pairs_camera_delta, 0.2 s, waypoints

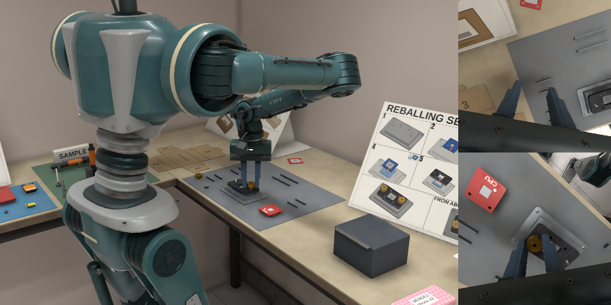R 61 82 1438, 1 94 35, -100 -2 9, 23. L 40 -59 1629, 20 91 35, 5 35 -94, 40. Base. Camera 638, -2 -93 -35

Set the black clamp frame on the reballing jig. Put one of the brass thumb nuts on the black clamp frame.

R: position x=+0 y=-1 z=-1 rotation rx=+0.3 ry=-0.1 rz=+0.3 grip=-5 | L: position x=+0 y=+0 z=+0
